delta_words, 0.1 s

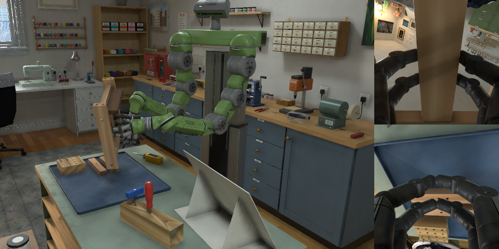R -317 622 1773, -25 97 3, 44 14 -88, 0, tips 18 -8 143, 18 5 141, -18 6 142, -18 -6 142. L -332 441 1477, -100 9 -2, 5 32 -95, 42, tips 18 31 144, 18 -27 144, -18 -27 144, -18 31 145. Base. Camera 747, 0 28 96, 100 -2 0

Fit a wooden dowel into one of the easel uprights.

R left 41 up 11 near 13 tipaway 5 ccw 21 tipleft 2 open 3t500492504i500511505m500510505r500490505 L left 8 down 10 near 31 tipnear 22 cw 2 tipright 2 close 15t500452474i502558457m502558456r502436456 B500500500
